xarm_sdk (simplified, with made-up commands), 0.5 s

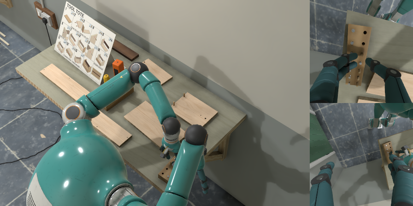R 317 -304 326, 0 0 -100, 0 100 0, 126, tips 0 -75 146, 12 74 147, -12 74 147. L 380 -68 73, 1 -1 -100, -42 91 -1, 18, tips 0 18 145, 12 -17 147, -12 -17 146. Base. Camera -165 -908 1605, 32 57 -76, 85 -52 -3
right.set_servo_cartesian([317.3, -304.3, 326.0, 180.0, 0.0, 179.9])
right.set_gripper_position(850)
right.move_thumb(0.0, -74.9, 145.6)
right.move_index(11.5, 73.6, 146.7)
right.move_middle(-11.5, 73.6, 146.7)
left.set_servo_cartesian([380.3, -67.7, 73.3, -179.5, 0.3, -155.2])
left.set_gripper_position(121)
left.move_thumb(0.0, 18.1, 145.5)
left.move_index(11.5, -16.7, 146.6)
left.move_middle(-11.5, -17.1, 146.4)
base.move(0.0, 0.0, 0.0)

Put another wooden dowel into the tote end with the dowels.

left.set_servo_cartesian([380.9, -66.5, 66.2, -179.7, 0.2, -155.7])
left.set_gripper_position(120)
left.move_thumb(0.0, 17.4, 145.4)
left.move_index(11.5, -17.2, 146.5)
left.move_middle(-11.5, -16.5, 146.0)
base.move(0.0, 0.2, 0.0)
